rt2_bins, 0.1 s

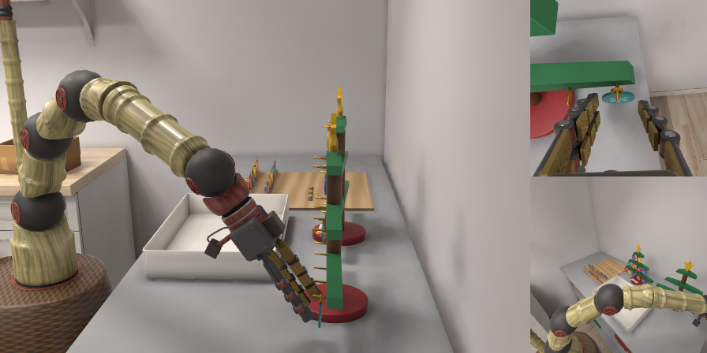R 579 -634 928, 53 -18 -83, -32 -95 0, 53. Base. Camera 351 -1554 1410, 17 95 -26, 98 -18 -3

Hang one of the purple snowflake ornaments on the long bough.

0 118 132 135 128 128 128 152 128 128 128
